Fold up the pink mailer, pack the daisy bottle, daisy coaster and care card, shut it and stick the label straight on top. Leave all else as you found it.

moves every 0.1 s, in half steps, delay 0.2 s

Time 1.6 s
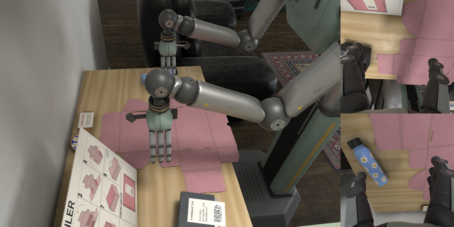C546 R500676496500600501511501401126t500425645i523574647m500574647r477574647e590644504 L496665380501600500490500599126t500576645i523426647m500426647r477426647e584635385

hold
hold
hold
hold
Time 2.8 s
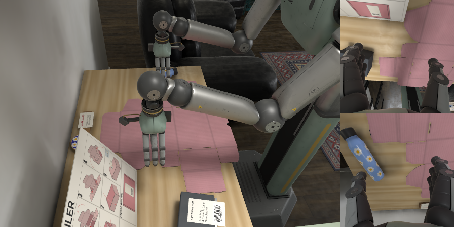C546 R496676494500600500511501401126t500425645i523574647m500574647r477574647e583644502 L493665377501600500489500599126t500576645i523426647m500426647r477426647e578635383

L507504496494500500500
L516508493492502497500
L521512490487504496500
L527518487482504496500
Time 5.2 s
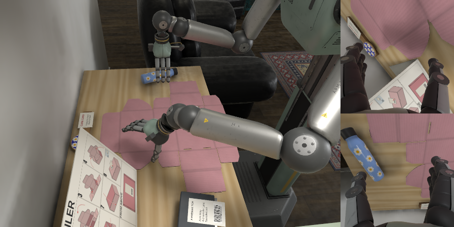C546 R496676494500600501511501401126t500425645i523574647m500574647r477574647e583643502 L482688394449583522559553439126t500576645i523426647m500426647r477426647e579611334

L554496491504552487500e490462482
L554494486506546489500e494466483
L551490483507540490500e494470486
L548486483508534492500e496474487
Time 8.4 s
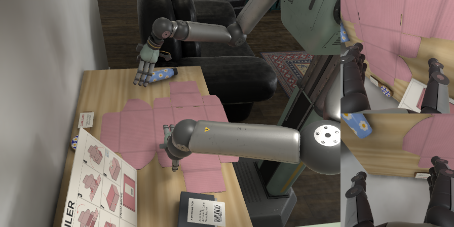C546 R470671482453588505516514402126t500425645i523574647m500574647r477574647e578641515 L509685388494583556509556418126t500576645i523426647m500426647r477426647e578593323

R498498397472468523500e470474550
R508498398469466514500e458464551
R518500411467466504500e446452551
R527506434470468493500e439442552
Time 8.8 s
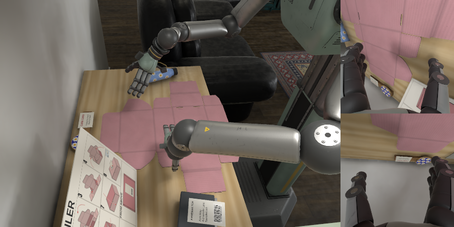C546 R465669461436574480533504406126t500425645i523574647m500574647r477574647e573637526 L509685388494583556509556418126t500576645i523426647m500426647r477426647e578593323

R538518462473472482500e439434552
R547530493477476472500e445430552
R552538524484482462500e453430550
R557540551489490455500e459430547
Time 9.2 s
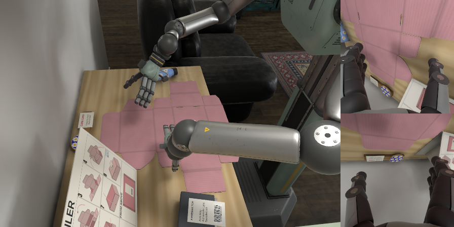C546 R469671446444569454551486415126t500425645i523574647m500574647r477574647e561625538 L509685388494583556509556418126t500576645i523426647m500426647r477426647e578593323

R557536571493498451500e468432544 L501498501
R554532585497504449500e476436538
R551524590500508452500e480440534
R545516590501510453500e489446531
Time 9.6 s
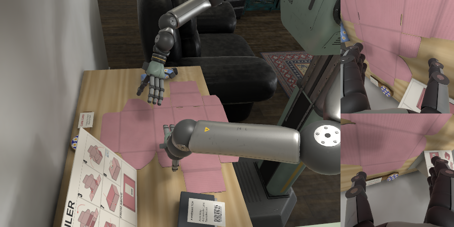C546 R482681454474577442549459423126t500425645i523574647m500574647r477574647e553610549 L509685388494583556509556418126t500576645i523426647m500426647r477426647e578593323

R541510583501512459500e490456524
R534504574504514465500e493462518
R528500559504512470500e493470513
R521498544501510479500e494480508
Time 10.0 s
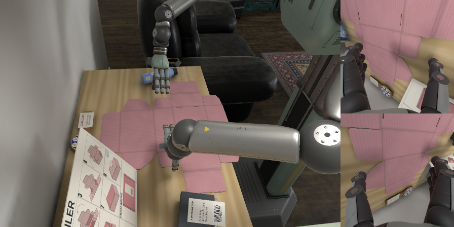C546 R493685473496582443526445420126t500425645i523574647m500574647r477574647e551599557 L509685388494583556509556418126t500576645i523426647m500426647r477426647e577593323

R516498530503506486500e497488503
R508496514501502493500e494494497
hold
hold
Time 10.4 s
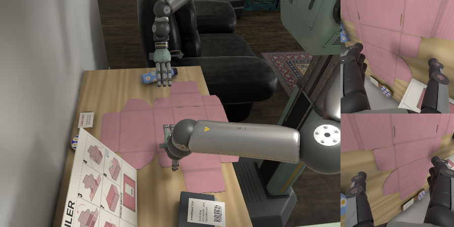C546 R497685484506583444510444418126t500425645i523574647m500574647r477574647e551594560 L509685388494583556509556418126t500576645i523426647m500426647r477426647e577593323

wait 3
R503498500
hold
R503498500
hold
hold
Rt500503500i500497500m500497500r500497500 Lt500496500i500504500m500504500r500504500
Rt500507500i500493500m500493500r500493500 Lt500493500i500507500m500507500r500507500
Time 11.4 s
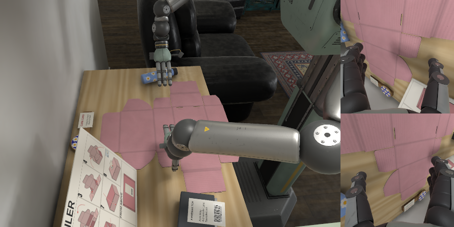C546 R498685484507583444509444418126t500425645i523574647m500574647r477574647e551594560 L509685388494583556509556418126t500576645i523426647m500426647r477426647e578593323

Rt500510500i500490500m500490500r500490500 Lt500490500i500510500m500510500r500510500
Rt500511500i500490500m500490500r500490500 Lt500489500i500510500m500510500r500510500
Rt500509500i500490500m500490500r500490500 Lt500490500i500510500m500510500r500510500
Rt500507500i500489500m500489500r500489500 Lt500492500i500511500m500511500r500511500
Rt500506500i500489500m500489500r500489500 Lt500494500i500511500m500511500r500511500
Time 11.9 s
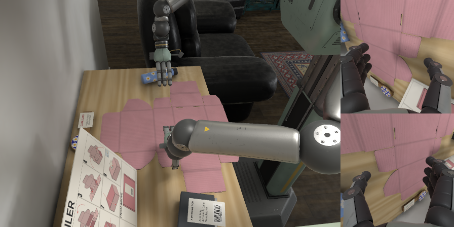C546 R498685484507583444509444418109t500436646i523562647m500562647r477562647e551594560 L509685388494583556509556418109t500564645i523438647m500438647r477438647e578593323

Rt500506499i500489499m500489499r500489499 Lt500494500i500511500m500511500r500511500
Rt500507499i500489499m500489499r500489499 Lt500494500i500511500m500511500r500511500
Rt500507499i500489500m500489500r500489500 Lt500493499i500511500m500511500r500511500
Rt500508499i500489500m500489500r500489500 Lt500492499i500511500m500511500r500511500
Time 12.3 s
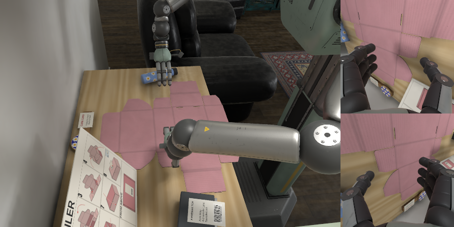C546 R498685484507583444509444418091t500442646i523551647m500551647r477551647e551594560 L509685388494583556509556418091t500558646i523449647m500449647r477449647e578593323

Rt500509499i500488500m500488500r500488500 Lt500491500i500512500m500512500r500512500
Rt500510500i500488500m500488500r500488500 Lt500490500i500512500m500512500r500512500
Rt500511500i500494500m500494500r500494500 Lt500490500i500506500m500506500r500506500
Rt500511500i500495500m500495500r500495500 Lt500490500i500505500m500505500r500505500
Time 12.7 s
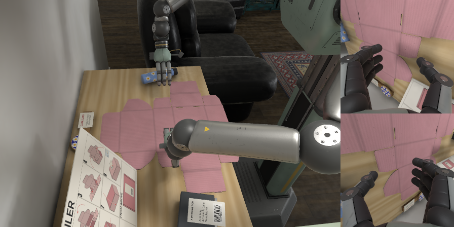C546 R498685484507583444509444418067t500451645i523536646m500536646r477536646e551594560 L509685388494583556509556418067t500549645i523464647m500464647r477464647e578593323

Rt500511500i500496500m500496500r500496500 Lt500490500i500504500m500504500r500504500
Rt500511500 Lt500489500
Rt500503500i500498500m500498500r500498500 Lt500498499
Rt500510498i500493499m500493499r500493499 Lt500491498i500506499m500506499r500506499
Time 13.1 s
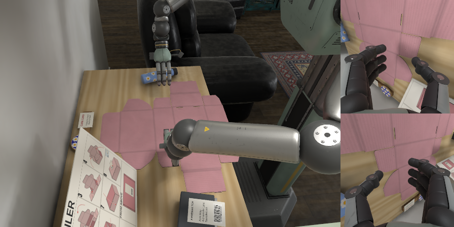C546 R498685484507583444509444418049t500463645i523529646m500529646r477529646e551594560 L509685388494583556509556418050t500538645i523470647m500470647r477470647e578593323

Rt500502500i500499500m500499500r500499500 Lt500498500i500501500m500501500r500501500
Lt500499500
Rt500501501 Lt500498501i500498500m500498500r500498500
Ri500502500m500502500r500502500
hold
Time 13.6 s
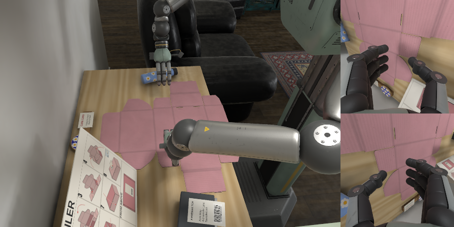C546 R498685484507583444509444418040t500469645i523527646m500527646r477527646e551594560 L509685388494583556509556418041t500532645i523473647m500473647r477473647e578593323

hold
Lt500499500
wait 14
R503504500 L503506500
R503518500 L503518500
R503528500 L501528501
R503530500 L500530500
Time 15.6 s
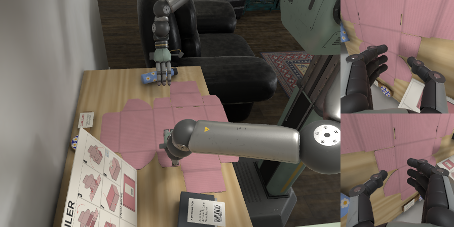C546 R498685484507583444509444418040t500470645i523528646m500528646r477528646e551594560 L509685388494583556509556418040t500530645i523472647m500472647r477472647e577594323

R503530500 L503530500
R503530500501502501500 L503530500
R503528500 L503530500
R503530500 L503528500
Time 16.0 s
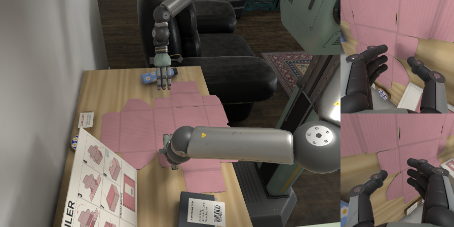C546 R498692484507583444509444418040t500470645i523528646m500528646r477528646e550597558 L509692388494583556509556418040t500530645i523472647m500472647r477472647e577597325

R503530500 L503530500
R503528500 L501530501500502500500
R501522501 L501522501
L500508500
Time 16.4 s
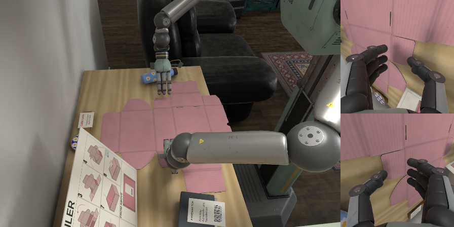C546 R498699484506583445509444417040t500470645i523528646m500528646r477528646e550600555 L509699388494583556509556418040t500530645i523472647m500472647r477472647e575600328

R503500500
hold
hold
L503498500
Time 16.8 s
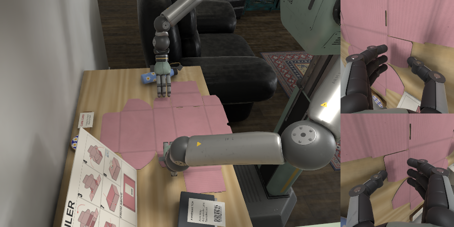C546 R498702484506583445509444417040t500470645i523528646m500528646r477528646e550602554 L509702388494583556509556418040t500530645i523472647m500472647r477472647e574601330

R501500499 L503500500
R500506494 L501512504
R499512490 L500522511
R500508483 L500516520
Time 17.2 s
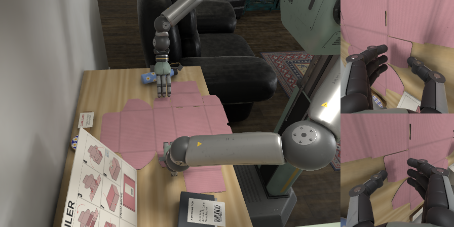C546 R498703484506583445509444417040t500470645i523528646m500528646r477528646e550602554 L509703388494583556509556418040t500530645i523472647m500472647r477472647e575602330

R503502480 L500504523
R506500483 L501502518
hold
hold
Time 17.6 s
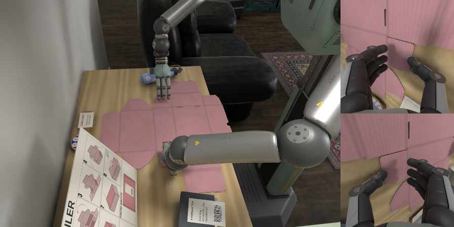C546 R498704481505584445509445417041t500469645i523528646m500528646r477528646e549603551 L509705390494583555509555417040t500531645i523472647m500472647r477472647e573603332

R504504490t500503500 L503506511503500500500
hold
R504502490t500504500 L503504511t500498500
R504494490 L503494511
R504484490t500505500 L504484513
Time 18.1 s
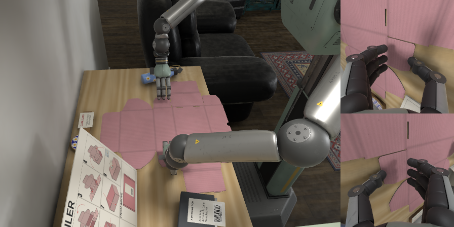C546 R498704481505584446509446416042t500468645i523528646m500528646r477528646e549603551 L509705391494584554509554417041t500531645i523472647m500472647r477472647e573603333

R504470487 L503470514t500496500
R504460484t500507499 L501460516t500494500
R506458480t500509499 L501458521t500491499
R506462475 L500462525t500490499e492484497
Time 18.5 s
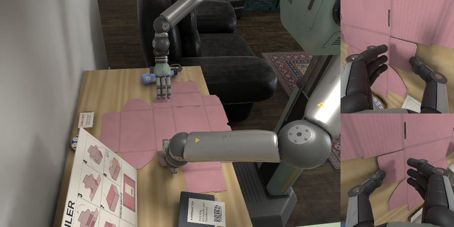C546 R498702481506584446509446417044t500466646i523528646m500528646r477528646e549602553 L509703391494584554510555417044t500534645i523472647m500472647r477472647e574602331

R506468469t500510498 L500466531t500488498
R507472465t500511498 L500470537t500487498
R507476459t500512498 L500476542t500487498
R507482462 L500482540t500488498
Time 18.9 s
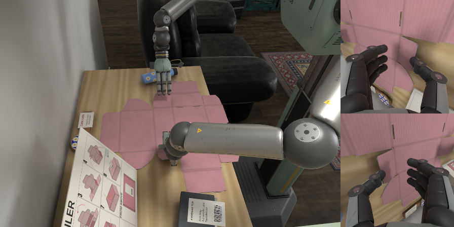C546 R498693477505584446509446416044t500466646i523528646m500528646r477528646e549599554 L508694395494584554510554417045t500535646i523472647m500472647r477472647e573598329

R503490500t500507499 L503490503
R499496541t500502500 L507498462t500497500
R496524564t500496501 L508526438t500503501
R500558559t500493501e504510496 L513556442t500507501
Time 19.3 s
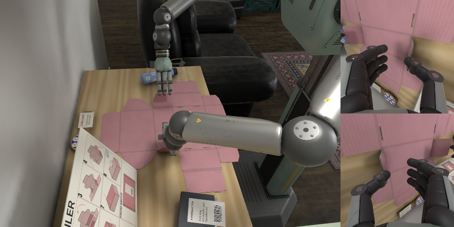C546 R498688473506584446509445417033t500477644i523528646m500528646r477528646e548598554 L508690399494584555509555417033t500523643i523472647m500472647r477472647e573598329

R501566530 L507564470t500507501
R500552497t500495501 L500554503
R503528472 L497528528t500503501
R507504459 L499502541
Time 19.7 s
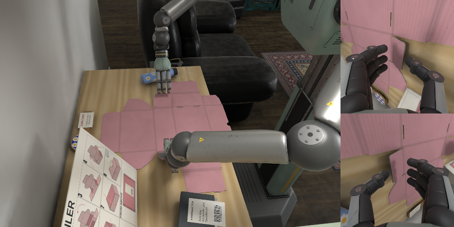C546 R498698484506583445509444417037t500473644i523528646m500528646r477528646e550600555 L509699388494583556509556418036t500526644i523472647m500472647r477472647e575600329

R508476460 L499476541
R507458465 L500458537
R506456463 L499456535
R507464456 L497464542
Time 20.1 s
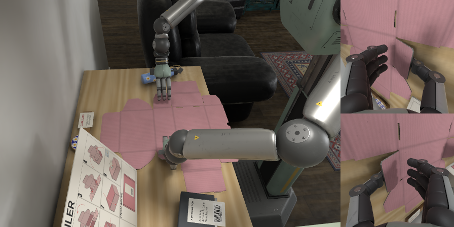C546 R498700476506583445509444417040t500471645i523528646m500528646r477528646e549602551 L508701396494583556509556418039t500529645i523472647m500472647r477472647e573602332

R506476449 L496476552
R507486442 L494488559
R508502438 L496502561
R510514439 L497514562t500499499
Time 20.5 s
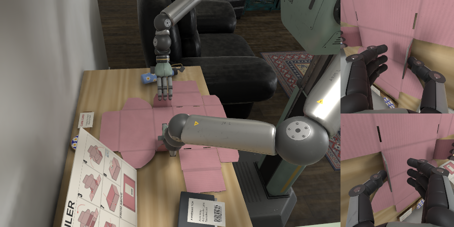C546 R499693467506583445509445417041t500469645i523528646m500528646r477528646e547601550 L507694405494583555509556417040t500531645i523472647m500472647r477472647e571601333

R510528448t500502499 L497528554t500498499
R507538459 L499538541
R506538475t500502499 L501538527
R504532487 L501532513e489510525
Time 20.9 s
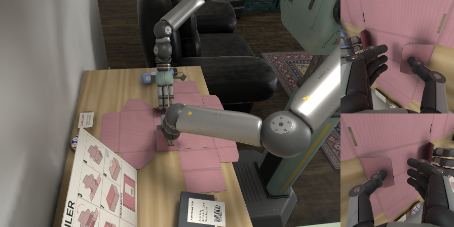C546 R501696454506583445509445417041t500469645i523528646m500528646r477528646e545605542 L506697418494583555509556417040t500530645i523472647m500472647r477472647e567605341

R503518497t500501500 L501518504
hold
Rt500499501 Lt500502501
Rt500498501 Lt500503501
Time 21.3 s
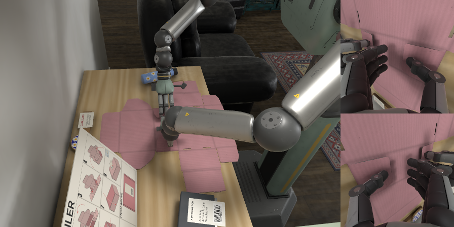C546 R501702451506583445509445417038t500472644i523528646m500528646r477528646e545608537 L505703421494583555509556417037t500527644i523472647m500472647r477472647e565608345

R503498500 L503500500t500504502
R503480506t500496502 L503482494
R500462517e496478524 L504462484t500505502
R499454530t500497501 L506454472
R499460538t500498501 L508462460
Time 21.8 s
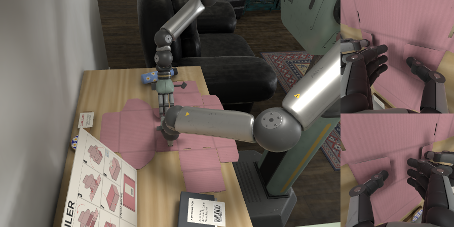C546 R501701451506583445509445417038t500472644i523528646m500528646r477528646e545608538 L506702421494583555509556417039t500529645i523472647m500472647r477472647e565607344

R499474544 L508474455
R497486545t500500499 L506484455t500499500
R496494541t500501499 L504494459
R503498537 L511500466t500498499
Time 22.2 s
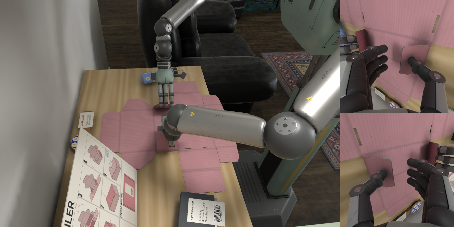C546 R500693459506583445509445417041t500469646i523528646m500528646r477528646e546602546 L507694413494583555509556417041t500531646i523472647m500472647r477472647e569603337

R541498541 L549500470
R582496545 L589496473
R602494548 L609492473
R603494547 L610492474e569482445
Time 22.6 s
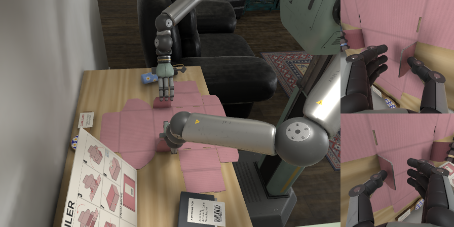C546 R501693467506583445509444417040t500470645i523528646m500528646r477528646e550601553 L509694406494583556509556418040t500530645i523472647m500472647r477472647e574601330

R598496547 L606496476e565478452
R595496547 L605498474
R596496548499500499500e558468555 L603498473
R599498545e558466549 L605498474
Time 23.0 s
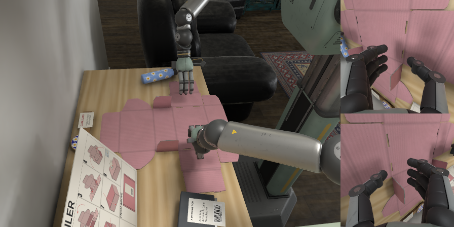C546 R525692479505583445509445417040t500470645i523528646m500528646r477528646e564598569 L535693399494583555509555417039t500529645i523472647m500472647r477472647e591598318

R595506541e554472540 L600506479
R586518535 L590518483
R559540517 L564540496
R535556501 L534556506
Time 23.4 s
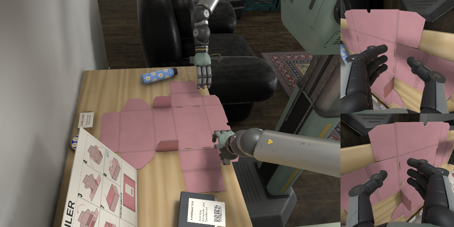C546 R546692488506583445509444417040t500470645i523528646m500528646r477528646e577591580 L557693394494583555509555417039t500529645i523472647m500472647r477472647e606592310

R514540497 L514540506
R504512499 L503512503
hold
hold
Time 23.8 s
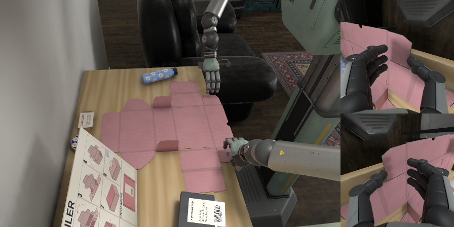C546 R555701490506583445509444417040t500470645i523528646m500528646r477528646e580594581 L567702394494583555509556417039t500529645i523472647m500472647r477472647e609595310

hold
hold
R500500500 L499500499
hold
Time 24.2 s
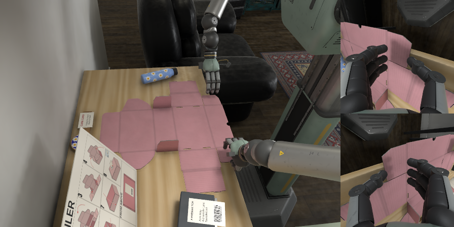C546 R555701490506583445509444417040t500470645i523528646m500528646r477528646e580594581 L567702394494583555509556417039t500529645i523472647m500472647r477472647e609595310

hold
hold
R501458501 L503458500
R497420500 L499420499
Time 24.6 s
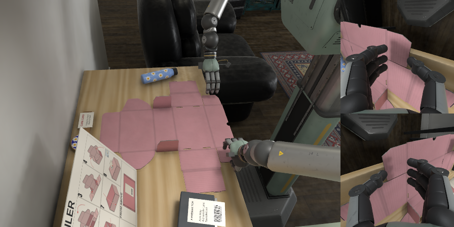C546 R555701490506583445509444417040t500470645i523528646m500528646r477528646e580594581 L566702394494583555509556417039t500529645i523472647m500472647r477472647e609595310

R477418497 L479418499
R455436492 L453436499
R429464486 L429464497
R414490485 L412490497
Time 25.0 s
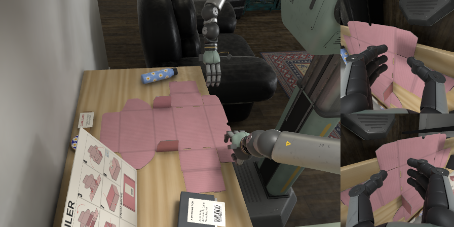C546 R553689490506583445509444417040t500470645i523528646m500528646r477528646e581587584 L564689394494583555509555417039t500529645i523472647m500472647r477472647e611588307

R408500485 L407500500e438520523
R407502483e442518462 L408500499
R409500483 L409500497
R411500485 L411500499
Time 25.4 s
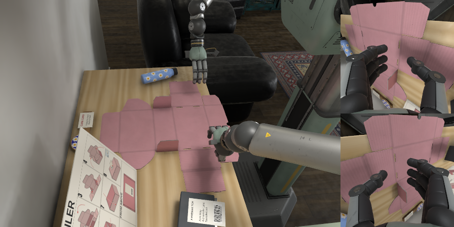C546 R535684487506583444509444418040t500470645i523528646m500528646r477528646e572590579 L546685393494583556509556418039t500529645i523472647m500472647r477472647e601590310

R414500485 L411500499
R411500485 L408500499
R408500485 L408500499
R415502483 L415500500
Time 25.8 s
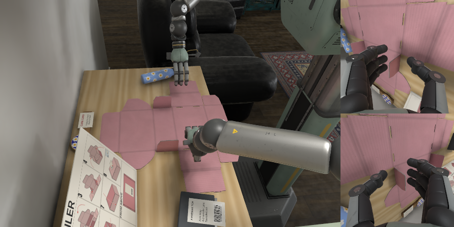C546 R517684484506583444509444418040t500470645i523528646m500528646r477528646e560594569 L528685392494583556509556418039t500529645i523472647m500472647r477472647e588594317

R452512480 L448510507
R490526484 L483526511
R504548516 L506548486
R501566544 L511566460
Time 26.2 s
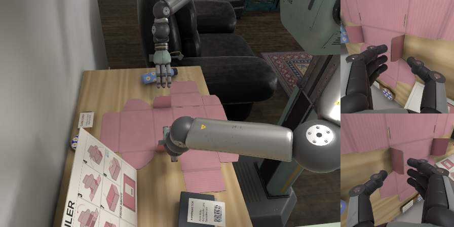C546 R497686479507583444508444418040t500470645i523528646m500528646r477528646e550596558 L508687393494583556509556418039t500529645i523472647m500472647r477472647e575596326

R499566530 L507566473
R500552497 L501554501
R503528472 L497528525e482512524
R507504459 L499504541
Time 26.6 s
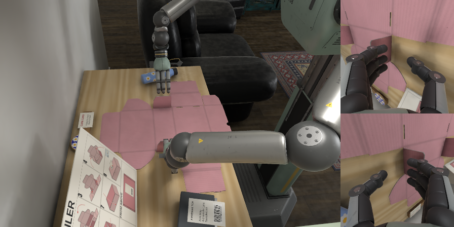C546 R497699484506583444509444418040t500470645i523528646m500528646r477528646e550601554 L509700388494583556509556418039t500529645i523472647m500472647r477472647e575601329

R508486466 L499486535
R507478479 L503476523
R504472484 L500472514
R504474484e490486499 L500474514
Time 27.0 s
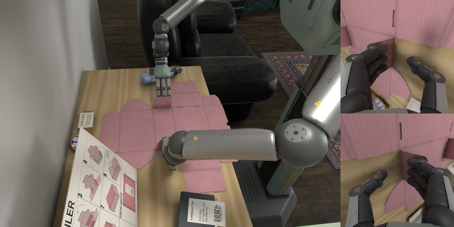C546 R497702478506583444509444418040t500470645i523528646m500528646r477528646e549603551 L508703394494583556509556418039t500529645i523472647m500472647r477472647e573603333

R503478483 L500478520
R503480480 L499482521
R506484477 L500484523
R504484476 L500484523
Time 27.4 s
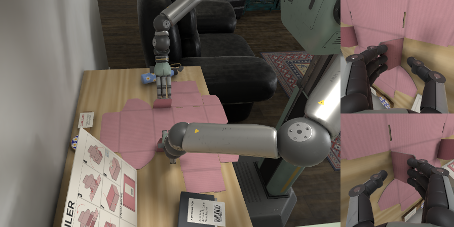C546 R498696474506583444509444418040t500470645i523528646m500528646r477528646e548601552 L508697398494583555509556417039t500529645i523472647m500472647r477472647e572601332

R504488476 L500488525
R506490472 L500492528
R506492469 L500494531
R504496470 L500494531
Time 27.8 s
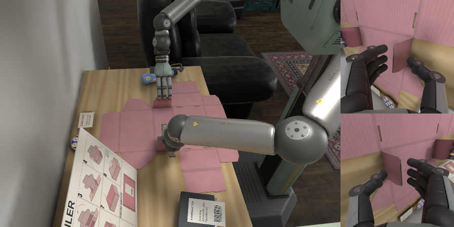C546 R499694469506583444509444418040t500470645i523528646m500528646r477528646e547601550 L507695404494583555509556418039t500529645i523472647m500472647r477472647e571601333

R504500470 L499500530
R506506472 L499506530
R506508472 L500508531
R507510470 L500510528
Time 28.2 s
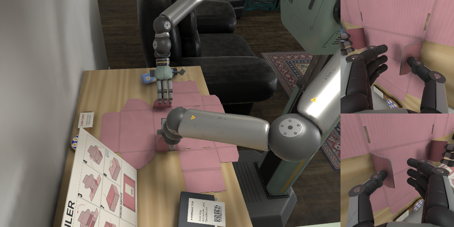C546 R499693462506583444509444418040t500470645i523528646m500528646r477528646e546602547 L506694410494583555509556418039t500530645i523472647m500472647r477472647e569602336

R506514475t500501500 L500514525
R506518477 L500518523
R504520479 L499518521
R504520479 L500520520
